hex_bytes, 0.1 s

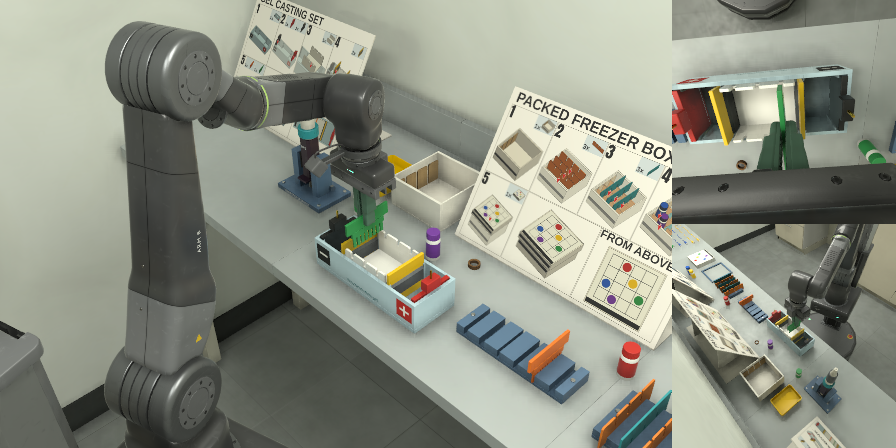R 5 766 1030, 3 100 2, -65 1 76, 4. Camera 906, -4 60 80, 100 6 0

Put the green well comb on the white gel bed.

8027FD8518007F3800FFF
